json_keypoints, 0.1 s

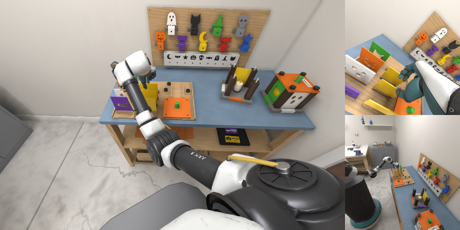R 652 -204 180, 7 -3 -100, 87 -49 8, 26, tips 15 26 124, 24 67 125, 6 67 125, -10 40 66, -22 39 59. Base. Head -29 49. Camera 79 -39 642, 55 -31 -77, -48 -88 2
{"arm": {"points": [643.4, -200.3, 299.8, 632.0, -193.3, 178.4, 672.1, -215.6, 182.0], "thumb": [14.8, 26.2, 124.0], "index": [24.0, 67.0, 125.2], "middle": [6.2, 67.4, 124.9], "ring": [-10.3, 39.8, 66.2], "little": [-21.6, 39.4, 59.3]}, "base": [0.0, 0.0, 0.000], "head": [-0.499, 0.851]}

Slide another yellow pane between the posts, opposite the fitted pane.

{"arm": {"points": [643.2, -201.1, 288.8, 631.8, -193.1, 167.4, 672.2, -215.4, 170.9], "thumb": [14.6, 26.3, 124.1], "ring": [-10.4, 39.8, 66.3], "little": [-21.4, 39.4, 59.2]}, "head": [-0.500, 0.848]}
